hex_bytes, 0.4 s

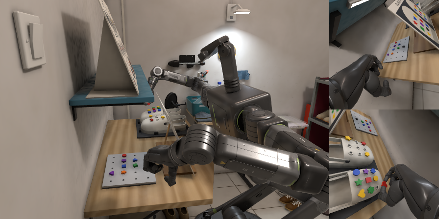R -110 399 1403, -1 100 -1, -62 -2 -78, 6, tips 18 31 106, 18 60 108, 7 44 67, -10 41 59, -22 41 54. L -18 384 593, -19 96 19, 66 27 -70, 23, tips 16 -20 106, 16 -73 107, 6 -44 74, -10 -40 66, -21 -39 59. Base. Camera 514, 0 29 96, 100 1 0

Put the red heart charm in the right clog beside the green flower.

8147E5964802800855F92800800800800800800800800800800800800800800800800800800800800800C23800800800800800800800800800800800800800800800800800800
